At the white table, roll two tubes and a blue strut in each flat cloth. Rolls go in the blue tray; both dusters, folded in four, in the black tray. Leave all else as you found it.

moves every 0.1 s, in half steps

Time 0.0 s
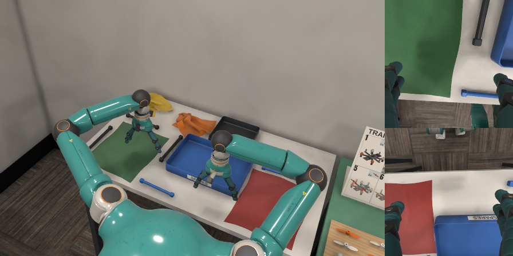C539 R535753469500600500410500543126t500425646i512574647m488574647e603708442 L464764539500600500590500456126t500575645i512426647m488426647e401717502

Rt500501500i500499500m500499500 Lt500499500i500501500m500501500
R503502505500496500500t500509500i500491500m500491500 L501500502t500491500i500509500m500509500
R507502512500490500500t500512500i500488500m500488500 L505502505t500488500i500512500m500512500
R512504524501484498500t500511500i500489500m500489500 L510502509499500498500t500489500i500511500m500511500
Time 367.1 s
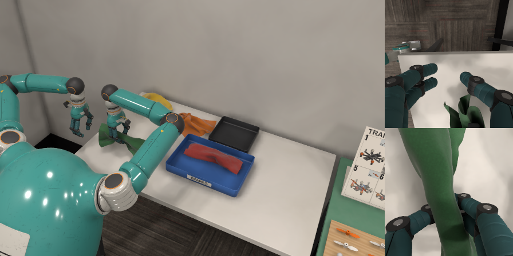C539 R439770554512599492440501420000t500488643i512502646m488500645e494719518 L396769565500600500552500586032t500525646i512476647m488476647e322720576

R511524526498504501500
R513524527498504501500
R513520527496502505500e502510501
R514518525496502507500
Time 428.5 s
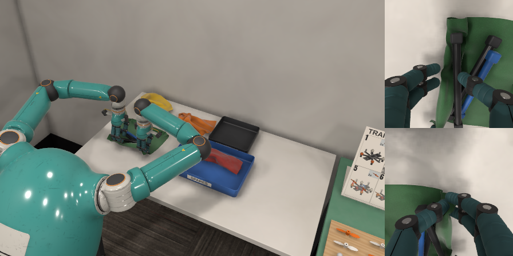C539 R465778550502600505455505411000t500493646i512503647m488504648e519728497 L437780568501600500540500591025t500522645i512480647m488480647e362727580

L501506517488486499500t500499501i500501500
L499510516488486499500i500501500m500501500
L501512513490490499500
L500514506494494500500t500499500
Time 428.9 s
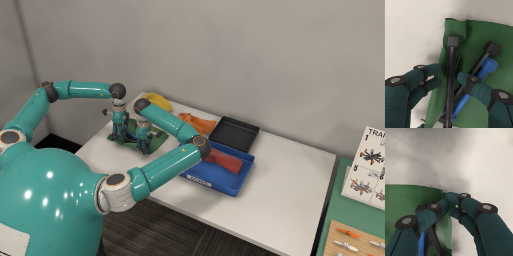C539 R465778550502600505455505411000t500493646i512503647m488504648e519728497 L437781571502600492533507594023t500521646i512480647m488480647e361729581

L502518501m500501500
L500518500
L500516500
hold
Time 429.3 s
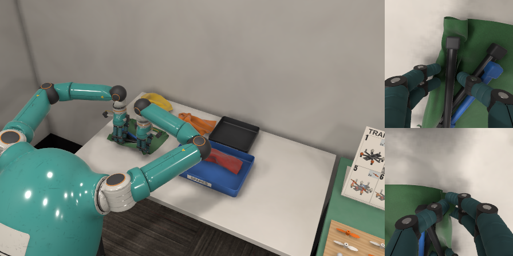C539 R465778550502600505455505411000t500493646i512503647m488504648e519728497 L437785571501600491532508594022t500520646i512480647m488481647e361731581

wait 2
L500500500
Lt500495500i500506500m500505500
hold
Lt500495500i500506500m500505500
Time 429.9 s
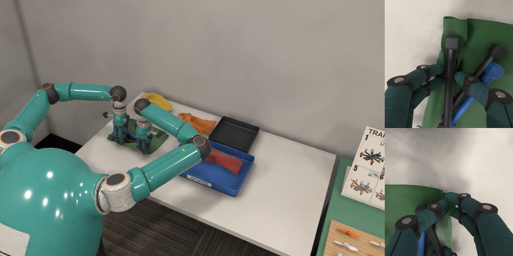C539 R465778550502600505455505411000t500493646i512503647m488504648e519728497 L437785571502600491532508594014t500516646i512485647m488485647e361731581

Lt500495500i500506500m500505500
Lt500495500i500506500m500505500
Lt500500499i500501499m500505500
Lt500494498i500506498m500504499
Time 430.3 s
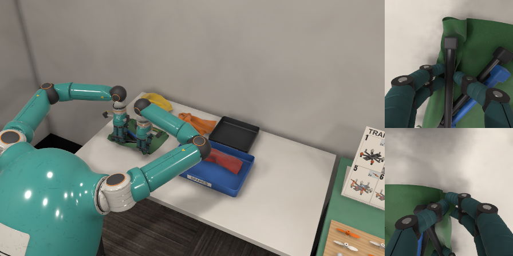C539 R465778550502600505455505411000t500493646i512503647m488504648e519728497 L437785571502600491532508594010t500515646i512487648m488488647e361731581

Lt500488495i500510496m500509496
Lt500482493i500514495m500512495
Li500514494
Lm500512495
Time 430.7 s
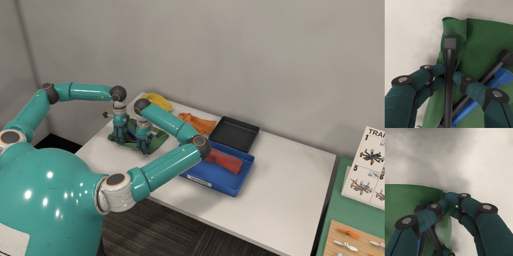C539 R465778550502600505455505411000t500493646i512503647m488504648e519728497 L437785571502600491532508594008t500513646i512488647m488489647e361731581

hold
hold
hold
hold
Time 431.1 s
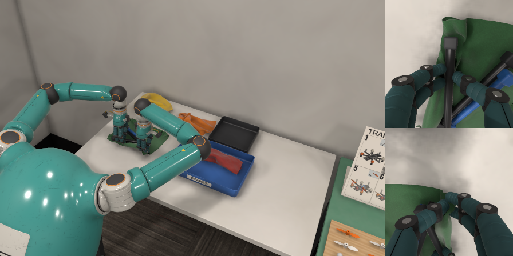C539 R465778550502600505455505411000t500493646i512503647m488504648e519728497 L437785571501600491532508594008t500513646i512488647m488489647e361731581

hold
hold
hold
hold
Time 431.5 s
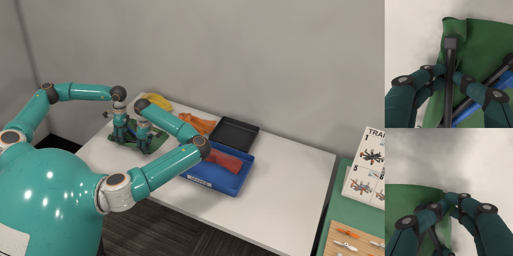C539 R465778550502600505455505411000t500493646i512503647m488504648e519728497 L437785571502600491532508594008t500513646i512488647m488489647e361731581

hold
hold
hold
hold
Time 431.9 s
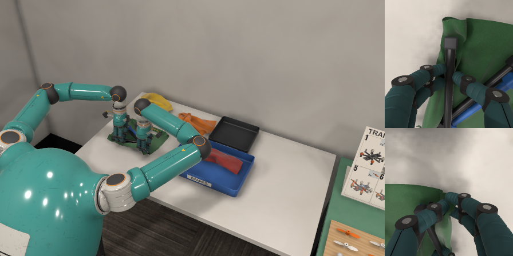C539 R465778550502600505455505411000t500493646i512503647m488504648e519728497 L437785571502600491532508594008t500513646i512488647m488489647e361731581

hold
hold
hold
hold
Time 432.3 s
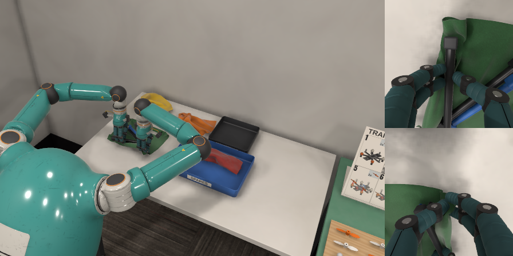C539 R465778550502600505455505411000t500493646i512503647m488504648e519728497 L437785571502600491532508594008t500513646i512488647m488489647e361731581

hold
hold
hold
hold
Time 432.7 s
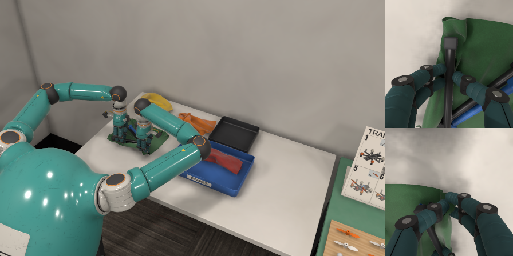C539 R465778550502600505455505411000t500493646i512503647m488504648e519728497 L437785571502600491532508594008t500513646i512488647m488489647e361731581

hold
hold
hold
hold
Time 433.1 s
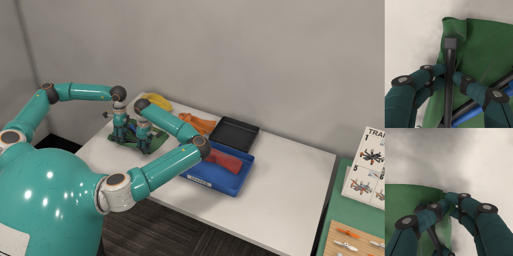C539 R465778550502600505455505411000t500493646i512503647m488504648e519728497 L437785571502600491532508594008t500513646i512488647m488489647e361731581

hold
hold
hold
hold
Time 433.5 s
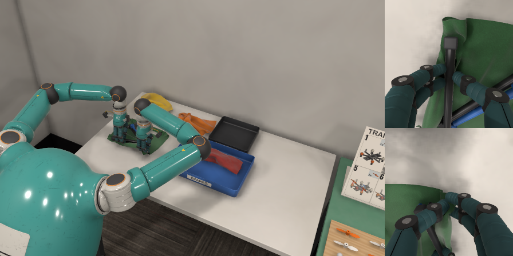C539 R465778550502600505455505411000t500493646i512503647m488504648e519728497 L437785571502600491532508594008t500513646i512488647m488489647e361731581

hold
hold
hold
hold
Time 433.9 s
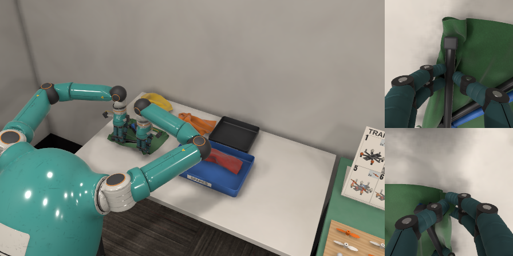C539 R465778550502600505455505411000t500493646i512503647m488504648e519728497 L437785571502600491532508594008t500513646i512488647m488489647e361731581

hold
hold
hold
hold
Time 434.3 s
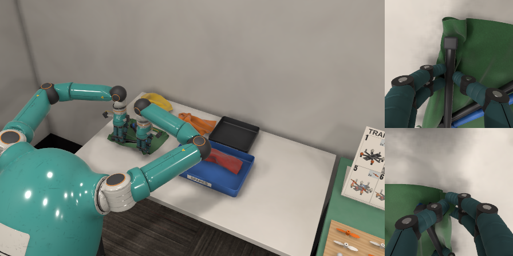C539 R465778550502600505455505411000t500493646i512503647m488504648e519728497 L437785571502600491532508594008t500513646i512488647m488489647e361731581

hold
hold
hold
hold
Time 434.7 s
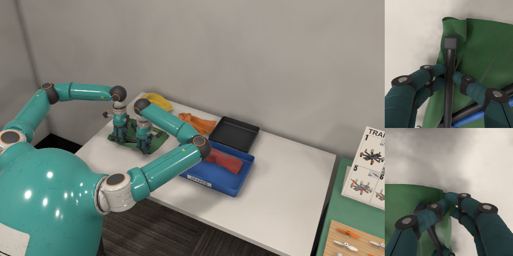C539 R465778550502600505455505411000t500493646i512503647m488504648e519728497 L437785571502600491532508594008t500513646i512488647m488489647e361731581

hold
hold
hold
hold
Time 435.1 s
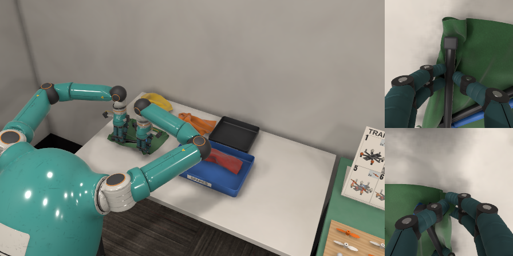C539 R465778550502600505455505411000t500493646i512503647m488504648e519728497 L437785571502600491532508594008t500513646i512488647m488489647e361731581

hold
hold
hold
hold
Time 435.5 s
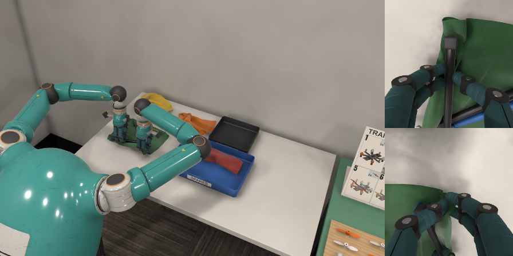C539 R465778550502600505455505411000t500493646i512503647m488504648e519728497 L437785571502600491532508594008t500513646i512488647m488489647e361731581

hold
hold
hold
hold
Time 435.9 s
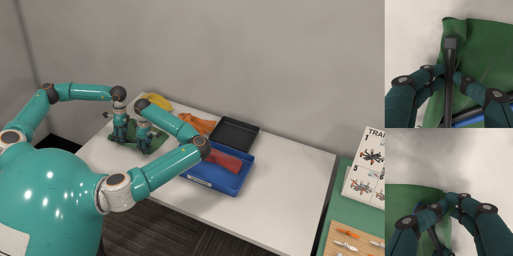C539 R465778550502600505455505411000t500493646i512503647m488504648e519728497 L437785571502600491532508594008t500513646i512488647m488489647e361731581

hold
hold
hold
hold
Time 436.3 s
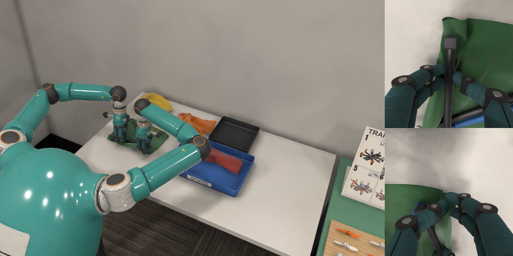C539 R465778550502600505455505411000t500493646i512503647m488504648e519728497 L437785571502600491532508594008t500513646i512488647m488489647e361731581

hold
hold
hold
hold
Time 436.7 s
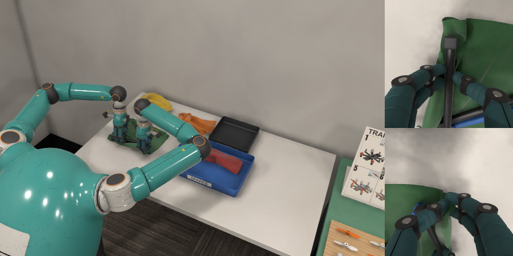C539 R465778550502600505455505411000t500493646i512503647m488504648e519728497 L437785571502600491532508594008t500513646i512488647m488489647e361731581

hold
hold
hold
hold
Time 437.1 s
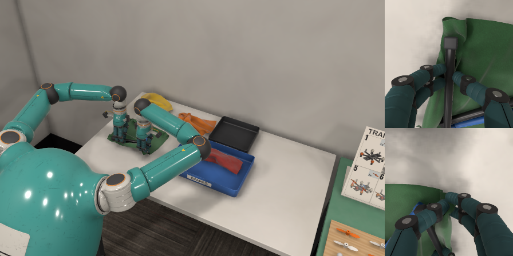C539 R465778550502600505455505411000t500493646i512503647m488504648e519728497 L437785571502600491532508594008t500513646i512488647m488489647e361731581

R499498496 L500492500
R498494493 L500484500501500498500
R498492493 L498478499
R500490494 L498476499
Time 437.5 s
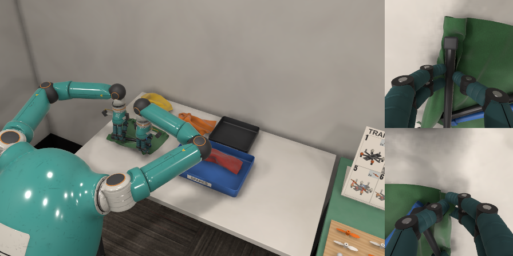C539 R465777548502600505455505411000t500493646i512503647m488504648e519728496 L437782571502600492532507594008t500513646i512489647m488489647e360730581

R499488496498500499500 L498474499502502499500
R501486498e498486501 L496476499
R500484500 L494478500502502499500e490478499
R501482498 L489478503502504499500e490480499
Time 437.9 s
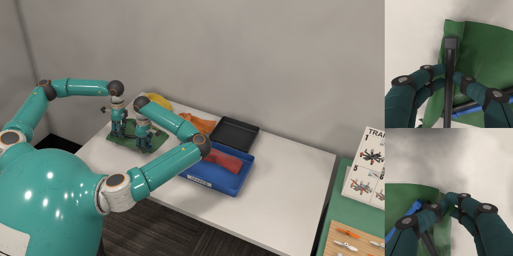C539 R465774548502600504455505411000t500493646i512503647m488504648e519725496 L436777571503600494533505594008t500513646i512489647m488489647e359727581

R501478498 L484476506503506497500e479482500
R500482500498500501500 L476484506e470490502
R499480502 L471482508502504499500e470494502
R500480500 L466482509503506497500e464494502
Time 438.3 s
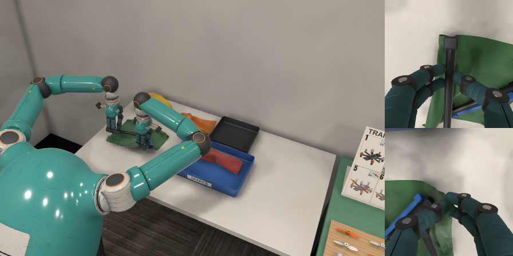C539 R465770548501600503455503411000t500493646i512503647m488504648e519723496 L430773573505600495537503593008t500513646i512489647m488489647e354724581

R500480500498500499500 L464484510503506497500
R500480500 L464488510502506499500
R501480502498500501500 L467490513502506499500
R503482503 L471494515501506498500
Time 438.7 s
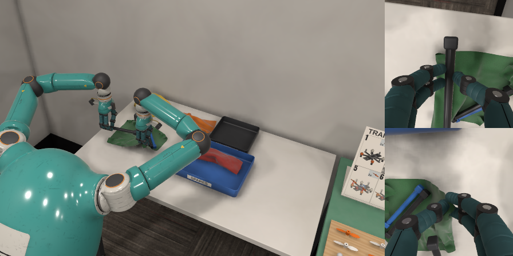C539 R465766548501600502455502411000t500493646i512503647m488504648e518721496 L424770575506600497541500591008t500513646i512489647m488489647e346723581

R501482504 L473496515500504500500
R501482504 L473496513500504500500
R501484504498500501500 L475496514500504500500
R501486504 L477496514500504500500
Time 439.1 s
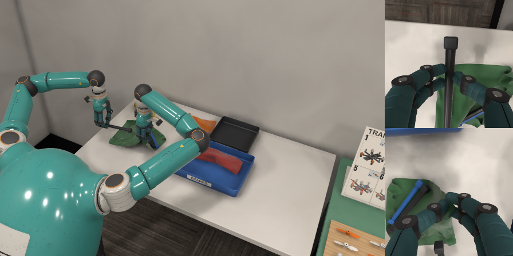C539 R466762549500600501455501411000t500493646i512503647m488504648e517720497 L417769579507600497544500590008t500513646i512489647m488489647e340723581

R503486505 L480498513500504500500
R503486505 L480498513500504500500
R501488502 L482500512500504500500
R501490502498500499500 L485500510
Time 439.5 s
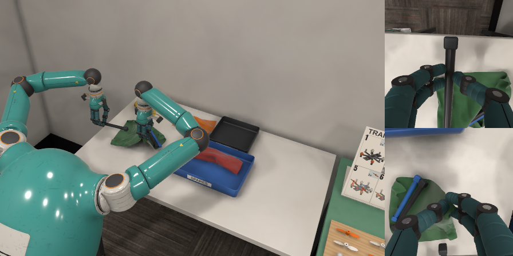C539 R466759550500600500455501411000t500493646i512503647m488504648e517719497 L413769581507600496546500589008t500513646i512489647m488489647e336723580

L492500506
hold
hold
hold
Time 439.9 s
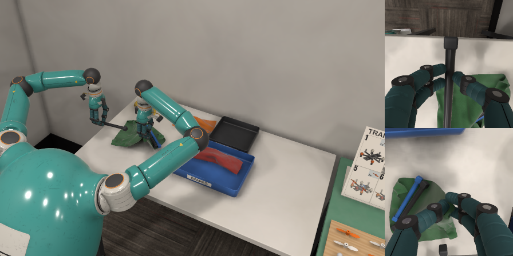C539 R466759550501600500455500411000t500493646i512503647m488504648e516718498 L413769582507600496546500589008t500513646i512489647m488489647e335723580

hold
hold
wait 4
L499500502502508501500
L499502504502516501500
